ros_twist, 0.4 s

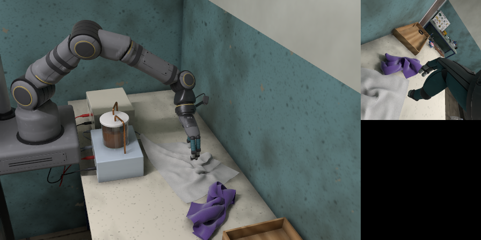R 506 -234 151, 0 0 -100, -8 -100 0, 50, tips 13 8 104, 18 71 105, 3 71 105. Base. Camera 139 -1168 836, 28 82 -50, 95 -31 4

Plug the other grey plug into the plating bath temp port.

twist: {linear: {x: -0.004, y: 0.002, z: 0.020}, angular: {x: 0.00, y: 0.00, z: 0.00}}
gripper: {position: 0.050}
thumb: {thumb_x: 0.000, thumb_y: 0.000, thumb_z: 0.000}
index: {index_x: 0.000, index_y: 0.000, index_z: 0.000}
middle: {middle_x: 0.000, middle_y: 0.000, middle_z: 0.000}
cmd_vel: {linear: {x: 0.000, y: 0.000}, angular: {z: 0.000}}
